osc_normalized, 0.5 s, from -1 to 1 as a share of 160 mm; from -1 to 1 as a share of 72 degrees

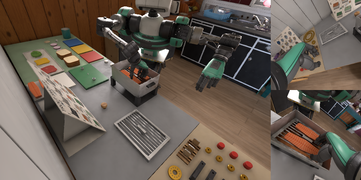R 447 56 159, 2 -13 -99, -92 38 -7, 45, tips 15 17 124, 21 77 125, 4 76 125, -13 77 122, -28 79 110. L 480 401 232, -1 0 -100, -97 26 1, 24, tips 15 -28 125, 23 -67 125, 6 -67 125, -10 -40 66, -21 -40 59. Base. Camera 1095 291 638, -72 -25 -65, -39 92 7

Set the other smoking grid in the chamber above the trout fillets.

[0.000, 0.002, 0.109, 0.000, 0.000, 0.000, 0.04, 0.000, 0.000, 0.000, 0.000, 0.000, 0.000, 0.000, 0.000, 0.000, 0.000, 0.000, 0.000, 0.000, 0.000, 0.000, 0.000, 0.000, 0.000, 0.000, 0.000, 0.000, 0.51, 0.000, 0.000, 0.000, 0.000, 0.000, 0.000, 0.000, 0.000, 0.000, 0.000, 0.000, 0.000, 0.000, 0.000, 0.000, 0.000, 0.000, 0.000]
